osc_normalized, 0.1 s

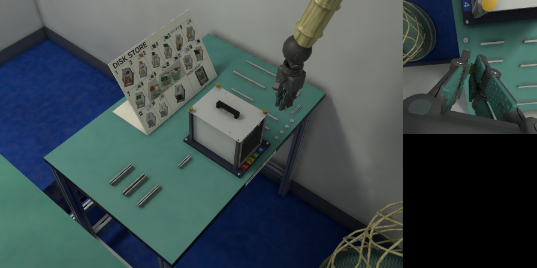R 516 -378 173, 1 -1 -100, 57 -82 1, 9. Base. Camera 699 627 1187, 6 -63 -77, -99 -10 0

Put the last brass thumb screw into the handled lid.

[0.059, 0.076, 0.104, 0.008, 0.014, 0.111, 1.00, 0.000, 0.000, 0.000]
